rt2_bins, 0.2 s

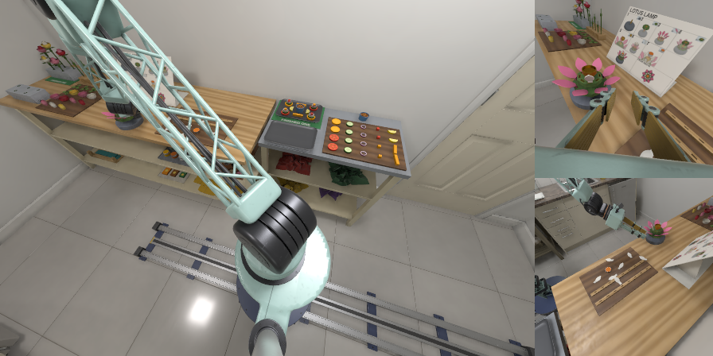R 999 -526 137, 60 -59 -53, -68 -73 4, 39. Base. Camera 2 141 745, 18 -55 -81, -95 -31 0

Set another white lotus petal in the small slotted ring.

0 106 108 115 122 120 86 198 128 128 128
